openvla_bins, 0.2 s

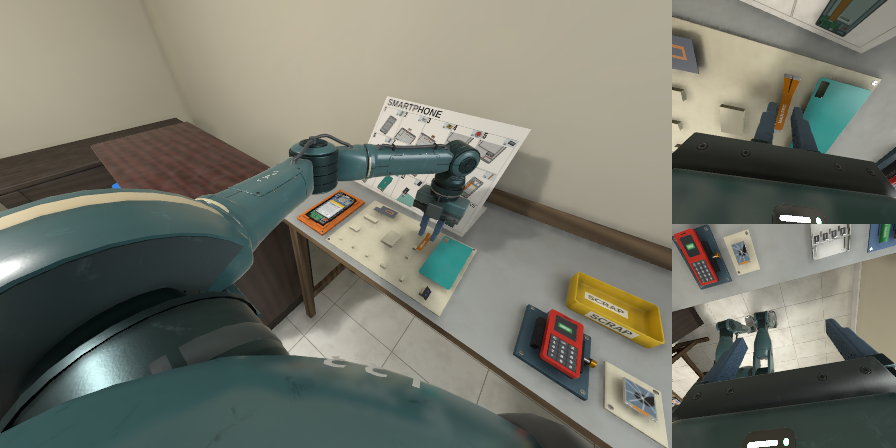R 454 207 73, 0 73 68, 74 46 -49, 110. L 246 25 597, -4 77 63, 76 43 -48, 22. Base. Camera 459, 0 -73 -68

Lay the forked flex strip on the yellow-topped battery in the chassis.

128 128 128 128 128 128 255 128 128 128 128 128 128 50 128 128 128
